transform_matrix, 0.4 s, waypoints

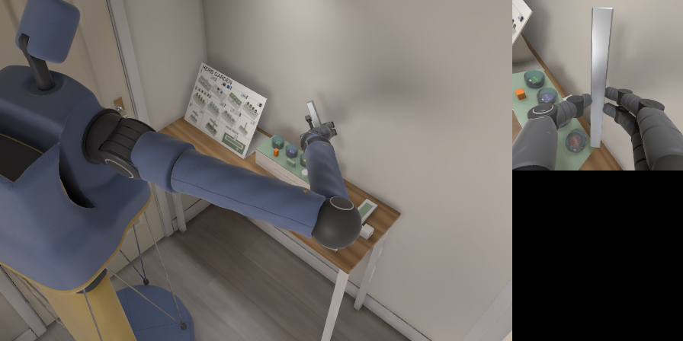R 755 -535 287, 84 17 -52, 42 -81 41, 18, tips 0 -21 175, 15 20 178, -15 20 178. Base. Camera -536 -935 1441, 61 32 -72, 47 -88 0
matrix: 0.347 0.423 0.837 0.755 0.563 -0.808 0.175 -0.535 0.750 0.411 -0.518 0.287; gripper: 0.018; thumb: 0.000 -0.021 0.175; index: 0.015 0.020 0.178; middle: -0.015 0.020 0.178
base: 0.000 0.000 0.000

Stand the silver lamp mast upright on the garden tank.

matrix: 0.338 0.097 0.936 0.798 0.223 -0.975 0.020 -0.488 0.915 0.201 -0.351 0.299; gripper: 0.003; thumb: 0.000 0.006 0.162; index: 0.015 -0.003 0.168; middle: -0.015 -0.005 0.167
